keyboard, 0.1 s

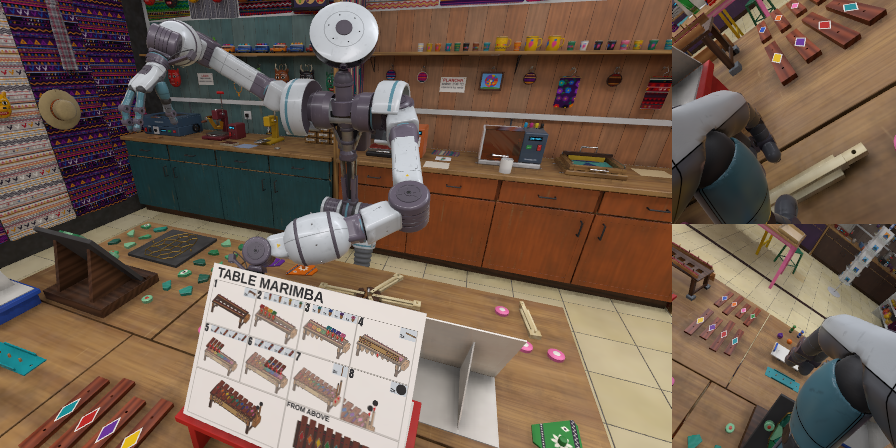R -549 158 1055, 0 100 0, -37 0 -93, 119, tips 21 -14 152, 30 130 154, 6 130 155. L -268 699 721, 1 100 0, 33 0 94, 24, tips 24 -27 134, 25 -89 135, 9 -54 93. Base. Camera 1536, 0 43 90, 100 -1 0

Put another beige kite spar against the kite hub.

L> a1 f11 w1
